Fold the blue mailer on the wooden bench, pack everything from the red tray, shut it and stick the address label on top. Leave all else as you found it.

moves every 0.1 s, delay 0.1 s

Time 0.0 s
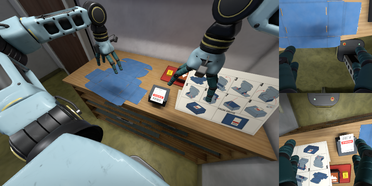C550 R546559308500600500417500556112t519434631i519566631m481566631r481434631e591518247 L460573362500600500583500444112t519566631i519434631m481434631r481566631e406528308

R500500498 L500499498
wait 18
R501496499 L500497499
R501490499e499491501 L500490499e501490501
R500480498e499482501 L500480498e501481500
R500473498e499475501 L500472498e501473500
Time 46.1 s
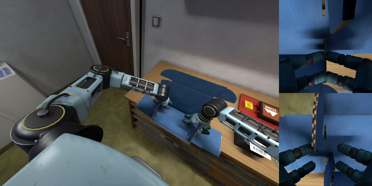C549 R583641303500600500417501556036t519474611i519526611m481526610r481474610e612568236 L543639346523592532418500558000t519506609i519493609m481495603r481506602e457569334

Rt500504499i500496499m500496499r500504499
Rt500505500i500496500m500495500r500505500
Rt500505500i500495500m500495500r500505500
Rt500505500i500495500m500500499r500505500
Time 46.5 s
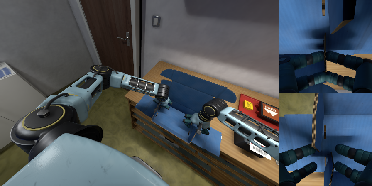C549 R583641303500600500417500556028t519478609i519523609m481523609r481478609e612568236 L543639346523592532418500558000t519506609i519493609m481495603r481506602e457569334

Rt500505500i500495500m500501500r500505500
Rt500505500i500495500r500505500
Rt500505500i500495500r500505500
Rt500505500i500495500r500505500
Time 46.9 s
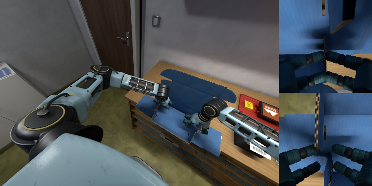C549 R583641303500600500417501556017t519484609i519517609m481522609r481484609e612568236 L543639346523592532418500558000t519506609i519493609m481495603r481506602e457569334

Rt500505500i500495500r500505500
Rt500505500i500495500r500505500
Rt500505500i500495500r500505500
Rt500505500i500495500r500505500
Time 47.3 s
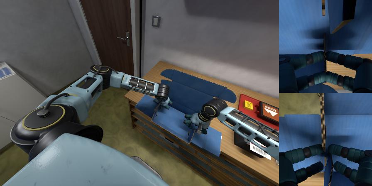C549 R583641303500600500417500556003t519491609i519511609m481522609r481490609e612568236 L543639346523592532418500558000t519506609i519493609m481495603r481506602e457569334

Rt500504500i500495500r500505500
Rt500501498i500497497m500497498r500502498
Rt500503496i500494494m500493496r500504496
Rt500505494i500491491m500489494r500506494
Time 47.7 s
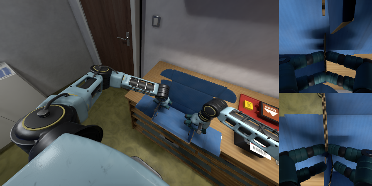C549 R583641303500600500417500556000t519493610i519509610m481522609r481494609e612568236 L543639346523592532418500558000t519506609i519493609m481495603r481506602e457569334

Rt500506495i500491493m500491495
Rt500506496i500491494m500494498r500504497
Rm500497499r500502499
hold
Rt500506496
R501500500
hold
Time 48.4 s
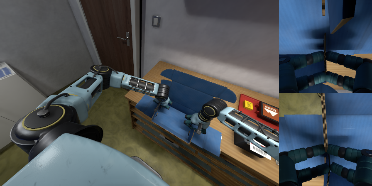C549 R583641303500600500417501556000t519494608i519508609m481515607r481499604e612568236 L543639346523592532418500558000t519506609i519493609m481495603r481506602e457569334

R501501501
R503506504
R505512507
R507516509i500491493m500498500r500502498
R506518509
